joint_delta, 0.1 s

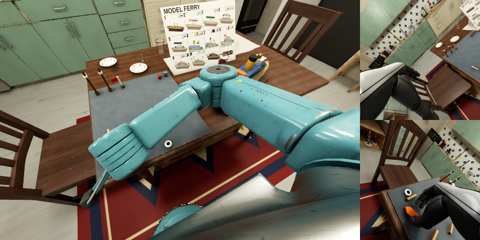R joints 90 6 -89 122 39 -97 87, 407 76 47, 0 0 -100, 92 40 0, 30, tips 15 24 125, 24 69 125, 7 69 125. L joints 143 73 -66 108 97 -113 36, 417 380 400, 0 0 -100, -100 0 0, 96, tips 15 12 123, 21 -106 124, 4 -106 125. Torso joints 159. Base. Head -26 54. Camera 202 -32 440, 52 -25 -81, -43 -90 0

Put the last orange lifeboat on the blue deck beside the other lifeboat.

R489502487496483509501499t500500500i500500500m500500500 B500500500 E501500
